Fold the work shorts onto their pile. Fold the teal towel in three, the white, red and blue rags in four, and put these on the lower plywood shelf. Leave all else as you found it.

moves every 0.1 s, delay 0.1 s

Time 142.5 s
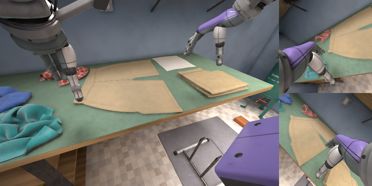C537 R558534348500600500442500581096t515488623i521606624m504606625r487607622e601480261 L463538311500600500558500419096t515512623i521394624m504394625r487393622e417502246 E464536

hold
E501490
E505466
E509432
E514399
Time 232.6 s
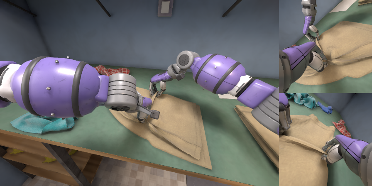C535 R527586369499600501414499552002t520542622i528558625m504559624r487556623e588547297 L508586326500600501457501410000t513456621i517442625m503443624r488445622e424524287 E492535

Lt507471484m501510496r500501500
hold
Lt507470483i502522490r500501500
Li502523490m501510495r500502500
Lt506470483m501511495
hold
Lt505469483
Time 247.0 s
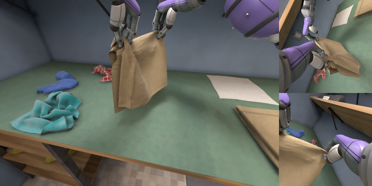C535 R522518370477594525439466571001t518544622i519561626m505558625r488552622e590522295 L490518336476594525429500429000t519455622i524440626m504445626r487449622e422501279 E492535

R493496503502503503500 L487496508501503502500
R494497502501503502500 L490497506501503502500
L495498502
L499499500
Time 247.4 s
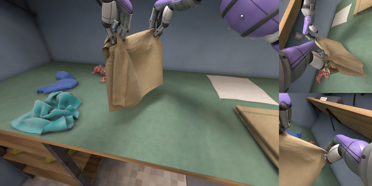C535 R519516372475593528443463573001t518544622i519561626m505558625r488552622e588522296 L486517339475593528426500433000t519455622i524440626m504445625r487449622e420502278 E492535

hold
hold
hold
hold
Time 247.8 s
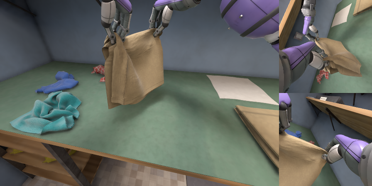C535 R520516372475593528443463573001t518544622i519561626m505558625r488552622e588522296 L486517339475593528426500433000t519455622i524440626m504445625r487449622e420502278 E492535

hold
hold
hold
B500500499
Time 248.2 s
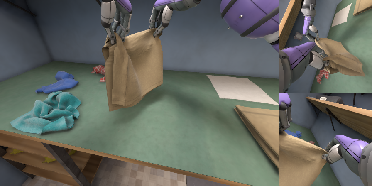C535 R520516372475593528443463573001t518544622i519561626m505558625r488552622e588522296 L486517339475593528426500433000t519455622i524440626m504445625r487449622e420502278 E492535

B500500494
B501500485
B503499475
B504499465
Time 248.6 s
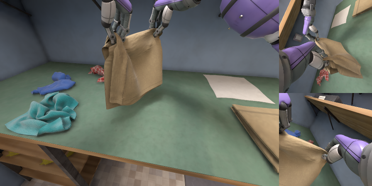C535 R520516372475593528443463573001t518544622i519561626m505558625r488552622e588522297 L486516339475593528426500433000t519455622i524440626m504445625r487449622e420502277 E492535

B504499456
B505499447
B506498439
B506498433
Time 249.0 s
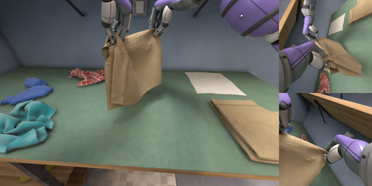C535 R520516372475593528443463573001t518544622i519561626m505558625r488552622e588522296 L486516339475593528426500433000t519455622i524440626m504445625r487449622e421502278 E492535

B507497427
B507497424
B508497421
B508498419
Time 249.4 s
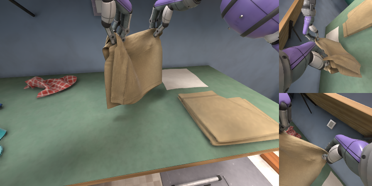C535 R520516372475593528443463573001t517544622i519561626m505558625r488553622e588522296 L486517339475593527426500433000t519455622i524440626m504445625r487449622e420502278 E492535

B507498419
B507498418
B507497421
B507497425
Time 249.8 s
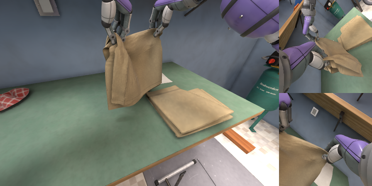C535 R520516372475593528443463573001t517544622i520561626m505558625r488553622e588522296 L486516339474593527426500433000t520454622i524440626m504446625r487449622e420502278 E492535

B507498430
B507498434
B506498442
B505498450
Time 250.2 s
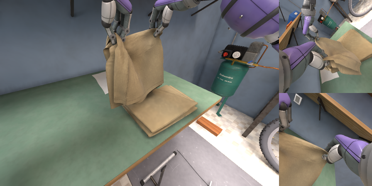C535 R520516372475593528443463573001t517544622i520561626m505559625r488553622e588522296 L486517339474593527426500433000t520454622i524440626m504446625r487449622e420502278 E492535

B504499458
B503499466
Lt501468480 B502500476
B501500487
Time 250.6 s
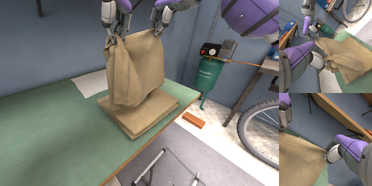C535 R520516372475593528443463573001t517544622i520561626m505559626r488553622e588522296 L486517339474593527426500433000t520454622i524440626m504446625r487449622e420502278 E492535

hold
hold
B500500500
hold
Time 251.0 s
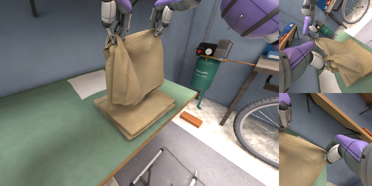C535 R520516372475593528443463573001t517544622i520561626m505559626r488553622e588522296 L486516339475593528426500433000t520454622i524440626m504446625r487449622e420502278 E492535

hold
hold
hold
hold
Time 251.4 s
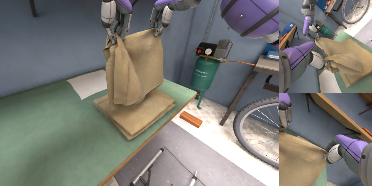C535 R520516372475593528443463573001t517544622i520561626m505559626r488553622e588522296 L486517339475593528426500433000t520454622i524440626m504446625r487449622e420502278 E492535

hold
hold
hold
hold
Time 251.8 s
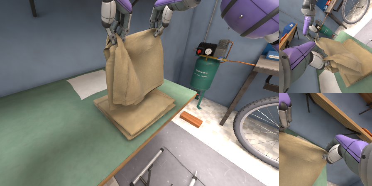C535 R520516372475593528443463573001t517544622i520561626m505559626r488553622e588522296 L486517339475593528426500433000t520454622i524440626m504446625r487449622e420502278 E492535

hold
hold
R496499504 L496499503
R492499507501500501500 L492499507501500501500
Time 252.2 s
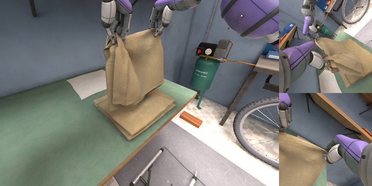C535 R519516372475593528443463573001t517544622i520561626m505559626r488553622e588522296 L485516339475593528426500433000t520454622i524439626m504446625r487449622e420502278 E492535

R490499509 L490499509
R491499509501500501500 L491499509501500501500
R491498509502500501500 L491498509501500501500
R491499509 L490499509501500501500
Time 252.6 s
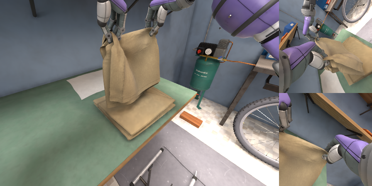C535 R515516376474592529443461572001t517544622i520561626m505559626r488553622e584521298 L482516343473592529426500433000t520454622i524439626m504446625r487449622e420503278 E492535

R490499510501500501500 L490499509501500501500
R490499510501500502500 L489499509501500501500i495528487
R490499510 L489499510501500501500
R489499511502500501500 L489499511502500501500
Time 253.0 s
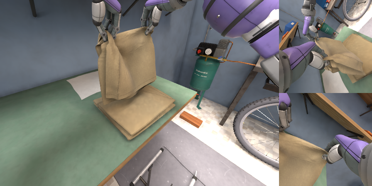C535 R511516381472591530444459572001t517544622i520561626m505559626r488553622e578521301 L476516348472591530426499433000t520454622i524439627m504446625r487449622e419504278 E492535

R488499511502500501500 L489499511
R489500512502500502500 L489499511501500501500
R488500512 L489500511501500502500
R488500513501500501500 L488500512502500502500
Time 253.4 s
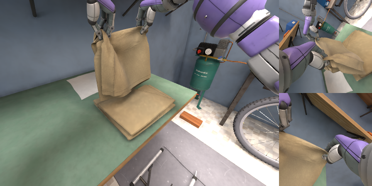C535 R506516386470590532444456571001t517544622i520561626m505559626r488553622e572521303 L472516353470590532426499433000t520454622i524439627m504446625r487449622e419505278 E492535

R487499513502501501500 L487500513
R486499514502501502500 L486500514501499501500
R485500516502500501500 L486500515502500501500
R484500518502500501500 L484500517502500501500e501500501
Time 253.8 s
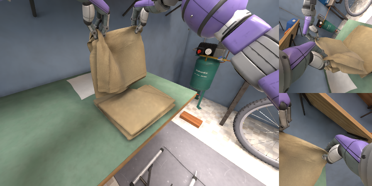C535 R500516392469589534445454570001t517544622i520561626m505559626r488553622e562519304 L466516359469589534426500432000t520454622i524439627m504446625r487449622e419506279 E492535

R482501519 L481502518501500501500e502501502
R482502519502500502500 L482502519501500501500e503500501
R485502516 L484503516502500501500e502503503
R489501512 L487502513502500502500e503503504
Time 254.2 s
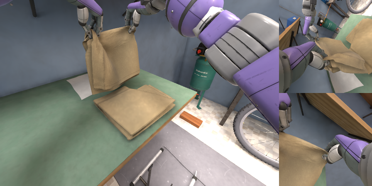C535 R493517399467588535446452569001t517544622i520561626m505559626r488553622e551516304 L459517366468588535426500432000t520454622i524439627m504446625r487449622e420506280 E492535

R493502506501501500500e459479487 L492502509e501502503
Re479489494
L500500500
hold
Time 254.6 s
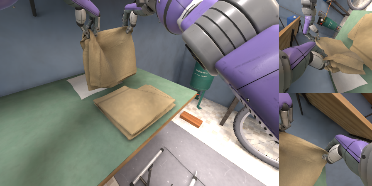C535 R491517401467587536446451568001t517544622i520561626m505559626r488553622e536509301 L456517369467587536426500432000t520454622i524439627m504446625r487449622e421507281 E492535

hold
R500499500
hold
hold
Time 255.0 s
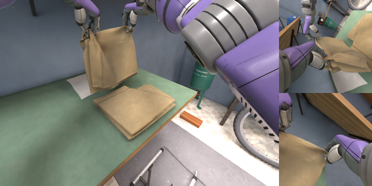C535 R491517401467587536446451569001t517544622i520561626m505559626r488553622e535508300 L456517369467587536426500432000t520454622i524439627m504446625r487449622e421507280 E492535

L500499500
R501499500e508504504
Re507504505
hold
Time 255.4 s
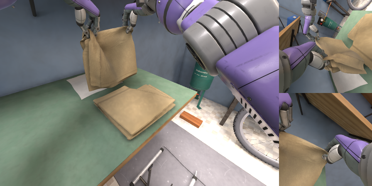C535 R491517402467587536446451569001t517544622i520561626m505559626r488553622e537510301 L456517369467587536426500432000t521454622i524439627m504446625r487449622e421507280 E492535

hold
hold
hold
hold
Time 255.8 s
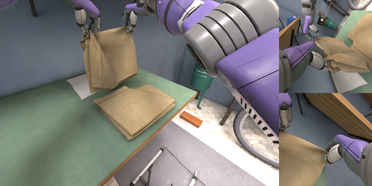C535 R491517402467587536446451569001t517544622i520561626m505559626r488553622e537510301 L456517369467587536426500432000t521453622i524439627m504446625r487449622e421507281 E492535

hold
hold
hold
hold
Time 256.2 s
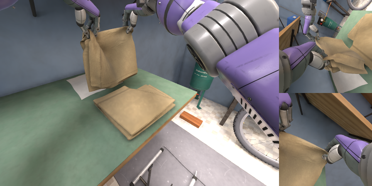C535 R491517402467587536446451569001t517544622i520561626m505559626r488553622e537510301 L456517369467587536426500432000t521453622i524439627m504446625r487449622e421507281 E492535

hold
hold
hold
hold
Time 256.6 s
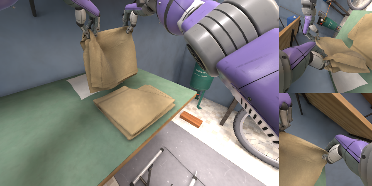C535 R491517402467587536446451569001t517544622i520561626m505559626r488553622e537510301 L456517369467587536426500432000t521453622i524439627m504446625r487449622e421507281 E492535

hold
hold
hold
hold
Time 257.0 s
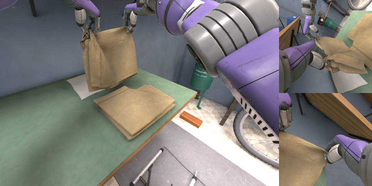C535 R491517402467587536446451569001t517544622i520561626m505559626r488553622e537510301 L456517369467587536426500432000t520453622i524439627m504446625r487449622e421507281 E492535

hold
hold
hold
hold
